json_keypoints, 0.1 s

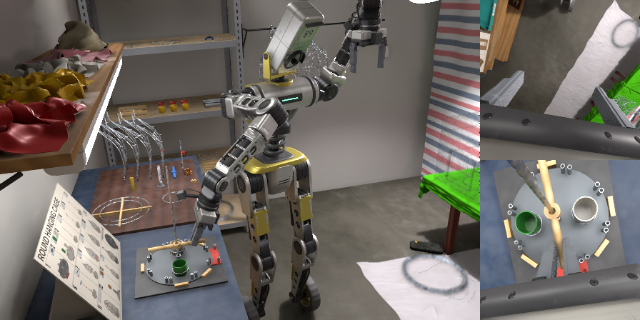R 391 -545 83, -10 -39 -91, -97 24 0, 10. L 380 136 531, 0 0 -100, 0 100 0, 110. Base. Camera 1430 -873 791, -83 40 -38, 46 89 -6
{"right": {"points": [402.7, -498.0, 192.6, 405.5, -548.8, 82.9, 376.2, -541.4, 82.9]}, "left": {"points": [379.7, 135.9, 651.2, 379.7, 200.8, 531.2, 379.7, 70.8, 531.2]}, "base": [0.0, 0.0, 0.000]}

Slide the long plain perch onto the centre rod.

{"right": {"points": [402.8, -498.0, 192.6, 413.2, -550.7, 82.9, 368.4, -539.5, 82.9]}, "left": {"points": [379.7, 135.9, 651.1, 379.8, 200.8, 531.1, 379.7, 70.8, 531.1]}, "base": [0.1, 0.0, 0.000]}
